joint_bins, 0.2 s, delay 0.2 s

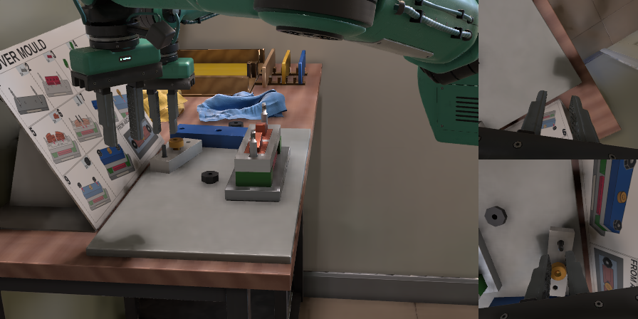R joints 99 -12 -101 63 -77 83 -34, 584 198 944, 0 0 -100, 96 29 -1, 19. L joints -25 108 29 111 106 -86 3, 480 468 1023, 0 0 -100, 44 90 0, 30. Torso joints 579. Base. Camera -40 1187 1298, 41 -85 -34, -91 -42 -3

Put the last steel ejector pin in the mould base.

128 128 128 128 128 128 128 45 128 128 128 128 128 128 128 69 128 128 128 128
